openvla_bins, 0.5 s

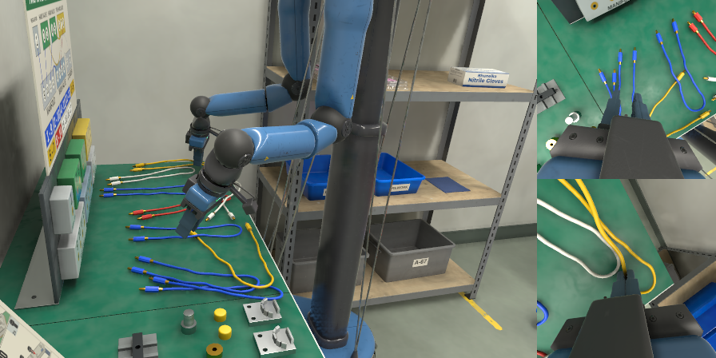R -254 -63 1589, -15 78 61, 14 -59 79, 5. L -173 103 939, -48 72 50, 39 -33 86, 24. Base. Camera 613, 7 -92 -39

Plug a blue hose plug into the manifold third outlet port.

120 96 109 124 92 123 65 73 128 198 130 76 102 79 128 128 128
